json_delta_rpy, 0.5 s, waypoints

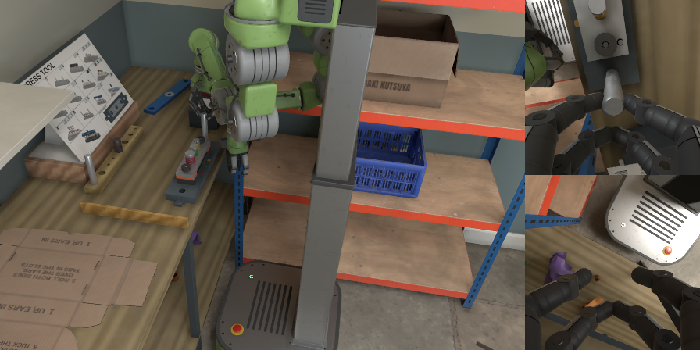R 210 -150 -20, 0 0 -100, -50 86 0, 36, tips 18 -26 147, 18 26 146, -18 5 146, -18 -6 146. L 332 -227 146, 2 -1 -100, 98 -20 2, 13, tips 18 15 145, 18 -14 145, -18 -5 145, -18 4 145. Base. Camera -97 1131 985, 13 -78 -62, -98 -19 3

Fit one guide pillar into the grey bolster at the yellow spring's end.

{"right": {"position": {"x": 0.1, "y": 0.5, "z": 0.3}, "index": {"index_x": 0.0, "index_y": 0.0, "index_z": 0.5}, "middle": {"middle_x": 0.0, "middle_y": -14.5, "middle_z": -7.5}, "ring": {"ring_x": 0.0, "ring_y": 14.9, "ring_z": -7.6}}, "left": {"position": {"x": 0.0, "y": 0.0, "z": -8.0}, "grip": 0.00, "thumb": {"thumb_x": 0.0, "thumb_y": -28.8, "thumb_z": -16.5}, "index": {"index_x": 0.0, "index_y": 40.9, "index_z": -27.5}, "middle": {"middle_x": 0.0, "middle_y": 38.5, "middle_z": -29.5}, "ring": {"ring_x": 0.0, "ring_y": -39.5, "ring_z": -31.5}}, "base": {"forward": 0.0, "left": -0.1, "turn_left": 0.0}}
